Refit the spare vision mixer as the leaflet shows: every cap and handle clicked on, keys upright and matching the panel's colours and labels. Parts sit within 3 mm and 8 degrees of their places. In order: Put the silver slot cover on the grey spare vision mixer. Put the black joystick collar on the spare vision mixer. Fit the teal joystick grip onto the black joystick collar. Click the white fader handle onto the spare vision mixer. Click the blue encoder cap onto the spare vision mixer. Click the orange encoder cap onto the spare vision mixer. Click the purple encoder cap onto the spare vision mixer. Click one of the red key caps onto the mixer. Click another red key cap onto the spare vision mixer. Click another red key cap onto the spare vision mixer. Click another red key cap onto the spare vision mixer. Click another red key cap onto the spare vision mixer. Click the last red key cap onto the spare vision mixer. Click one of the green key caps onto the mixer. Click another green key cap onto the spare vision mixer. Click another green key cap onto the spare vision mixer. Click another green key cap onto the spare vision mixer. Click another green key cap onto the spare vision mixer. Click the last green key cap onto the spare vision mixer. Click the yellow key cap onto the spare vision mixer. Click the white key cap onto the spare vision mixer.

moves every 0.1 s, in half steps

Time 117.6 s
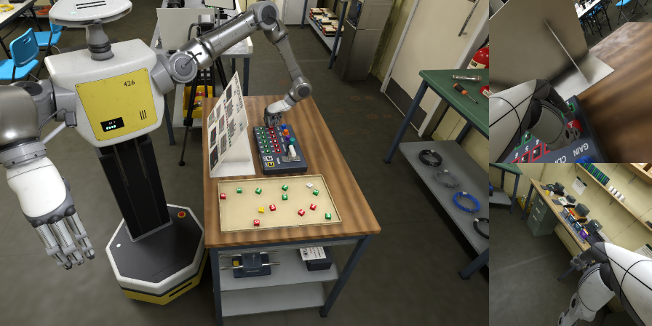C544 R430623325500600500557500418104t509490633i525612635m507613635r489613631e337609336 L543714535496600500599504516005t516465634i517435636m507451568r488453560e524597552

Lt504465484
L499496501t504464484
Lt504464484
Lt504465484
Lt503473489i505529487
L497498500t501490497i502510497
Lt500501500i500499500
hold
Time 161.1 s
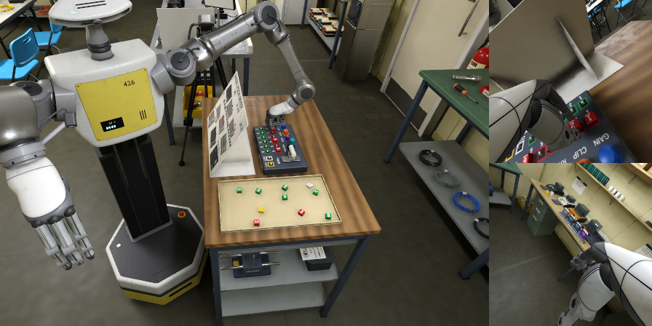C544 R430623325500600500557500418104t509490633i525612635m507613635r489613631e337609336 L544711527495600499599505513005t516465634i517436635m507451568r489453560e524598552

Lt504465484
Lt504465484
Lt504465484
L496500498501498499500t504465484
L495502497503498497500t504465484
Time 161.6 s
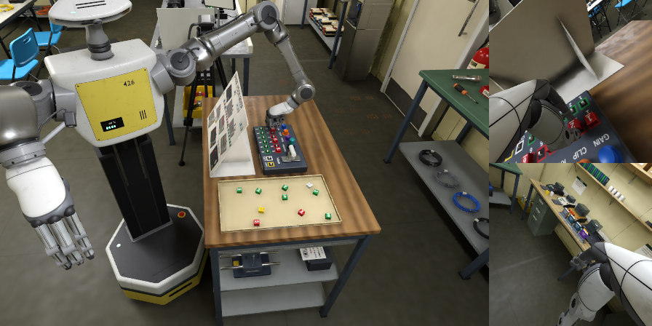C544 R430623325500600500557500418104t509490633i525612635m507613635r489613631e337609336 L544711526496600500599504514005t516465634i517436635m507451568r489453560e524598552

L496504498t504465484
L497504500t504465484
L497508500t504465484
L497512500t504465484
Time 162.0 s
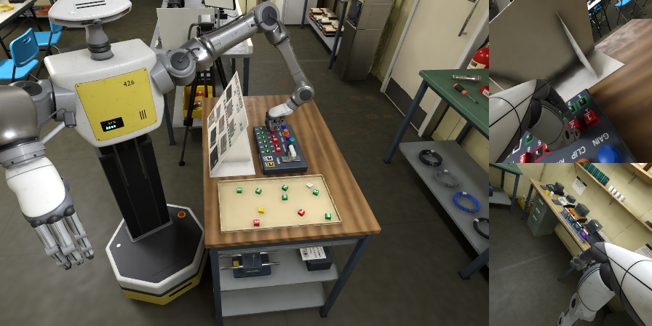C544 R430623325500600500557500418104t509490633i525612635m507613635r489613631e337609336 L544713526496600501599503514005t516465634i517436635m507451568r489453560e525598552

L497516500t504465484
L497514500t504465484
L497510503t504465484
L499510501t504465484
